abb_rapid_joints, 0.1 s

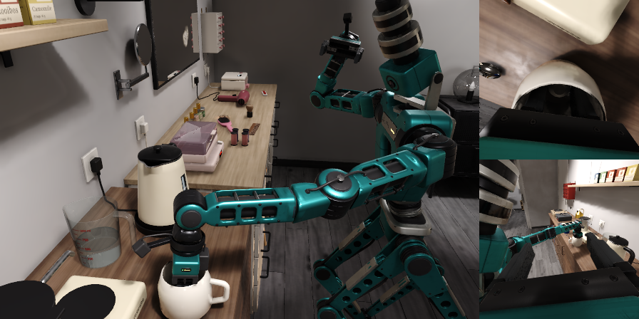R joints 75 48 -6 136 -69 63 14, 252 -87 447, 24 97 -7, 96 -23 17, 94. L joints 83 37 -63 21 -115 85 -2, 603 517 35, 13 7 -99, 27 -96 -3, 41. Torso joints 88. Camera 411 1063 609, 11 -90 -42, -99 -13 0
T_ROB_R: MoveAbsJ [74.8,48.3,-6.4,135.6,-68.7,62.7,13.7], vmax, fine, tool0;
T_ROB_R: g_MoveTo 94.0;
T_ROB_L: MoveAbsJ [83.0,37.4,-62.9,21.5,-114.8,84.7,-2.0], vmax, fine, tool0;
T_ROB_L: g_MoveTo 41.2;
Set_torso [87.8];

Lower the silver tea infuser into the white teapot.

T_ROB_L: MoveAbsJ [83.8,38.7,-63.0,24.3,-114.7,86.6,-0.7], vmax, fine, tool0;
